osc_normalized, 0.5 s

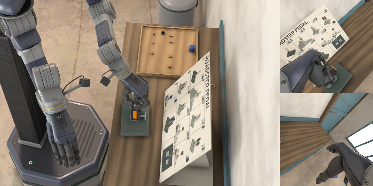R 341 -500 312, 0 0 -100, 57 -82 0, 96, tips 15 -12 123, 21 106 124, 4 106 125, -13 107 122, -28 104 102. L 462 -179 135, -1 -12 -99, -99 11 0, 5, tips 17 -32 106, 18 -62 108, 7 -43 74, -10 -41 66, -21 -39 60. Base. Camera 715 -1166 1524, -14 60 -79, 97 25 1

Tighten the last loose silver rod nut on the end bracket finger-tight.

[0.000, 0.000, 0.000, 0.000, 0.000, 0.000, -1.00, 0.000, 0.000, 0.000, 0.000, 0.000, 0.000, 0.000, 0.000, 0.000, 0.000, 0.000, 0.000, 0.000, 0.000, 0.000, -0.011, -0.005, 0.002, 0.001, -0.010, 0.845, 0.89, 0.000, 0.000, 0.000, 0.000, 0.000, 0.000, 0.000, 0.000, 0.000, 0.000, 0.000, 0.000, 0.000, 0.000, 0.000, 0.000, 0.000, 0.000]
